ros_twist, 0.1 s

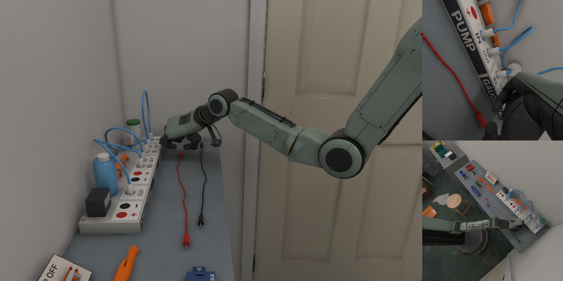R 761 -40 28, 38 -46 -80, 84 54 8, 9, tips 22 36 129, 24 76 131, 8 52 89, -13 48 80. Base. Camera 106 768 467, 51 -77 -37, -84 -55 0

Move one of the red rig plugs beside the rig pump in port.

twist: {linear: {x: -0.001, y: -0.002, z: -0.072}, angular: {x: 0.10, y: -0.01, z: -0.16}}
gripper: {position: 0.009}
thumb: {thumb_x: 0.000, thumb_y: 0.000, thumb_z: 0.000}
index: {index_x: 0.000, index_y: 0.000, index_z: 0.000}
middle: {middle_x: 0.000, middle_y: 0.000, middle_z: 0.000}
ring: {ring_x: 0.000, ring_y: 0.000, ring_z: 0.000}
cmd_vel: {linear: {x: 0.000, y: 0.000}, angular: {z: 0.00}}
